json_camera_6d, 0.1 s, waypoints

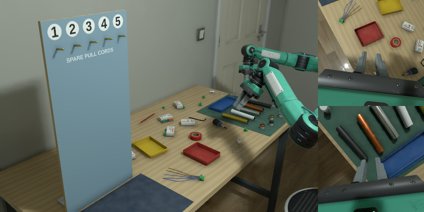R 553 -133 2044, 2 99 13, -92 7 -38, 22. L 352 -1 1475, -58 78 23, -18 -40 90, 22. Base. Camera 1608, 0 -92 -40
{"right": {"position": [0.553, -0.133, 2.044], "rotation": [0.390, 0.111, -0.914, -0.921, 0.071, -0.384], "gripper": 0.022}, "left": {"position": [0.352, -0.001, 1.475], "rotation": [-0.798, -0.476, -0.370, -0.180, -0.398, 0.900], "gripper": 0.022}, "base": [0.000, 0.000, 0.000]}

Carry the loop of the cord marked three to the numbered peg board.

{"right": {"position": [0.510, -0.138, 2.129], "rotation": [0.574, 0.443, -0.688, -0.813, 0.206, -0.545], "gripper": 0.022}, "left": {"position": [0.375, 0.039, 1.506], "rotation": [-0.690, -0.286, -0.665, -0.579, -0.332, 0.744], "gripper": 0.022}, "base": [0.000, 0.000, 0.000]}
